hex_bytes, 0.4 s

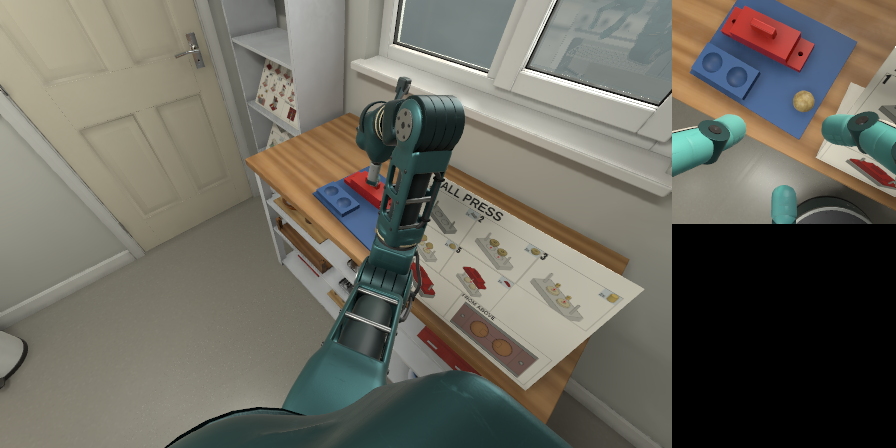R 97 350 482, 12 86 50, 62 33 -71, 58, tips 0 -37 152, 32 19 152, -32 19 152. Base. Head -45 49. Camera 688, 0 75 66, 100 0 0

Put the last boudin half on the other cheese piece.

8008008008008008009B1800800800800800800800800800D1A78D5AD800800
